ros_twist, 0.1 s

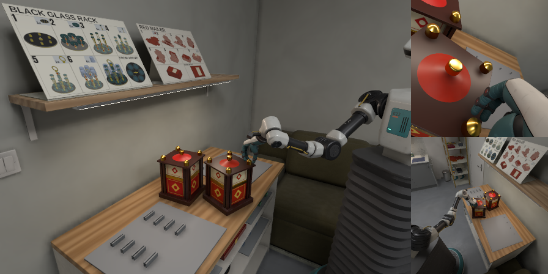R 603 -272 245, -1 0 -100, 27 -96 0, 28, tips 9 26 123, 25 69 125, 6 69 124, -9 40 60, -21 40 54. Base. Camera 1090 669 724, -25 -91 -33, -96 27 0

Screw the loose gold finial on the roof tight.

twist: {linear: {x: -0.023, y: 0.033, z: 0.127}, angular: {x: 0.00, y: 0.00, z: 0.00}}
gripper: {position: 0.032}
thumb: {thumb_x: 0.000, thumb_y: 0.000, thumb_z: 0.000}
index: {index_x: 0.000, index_y: 0.000, index_z: 0.000}
middle: {middle_x: 0.000, middle_y: 0.000, middle_z: 0.000}
ring: {ring_x: 0.000, ring_y: 0.007, ring_z: 0.014}
little: {little_x: 0.000, little_y: 0.000, little_z: 0.000}
cmd_vel: {linear: {x: 0.000, y: 0.000}, angular: {z: 0.00}}
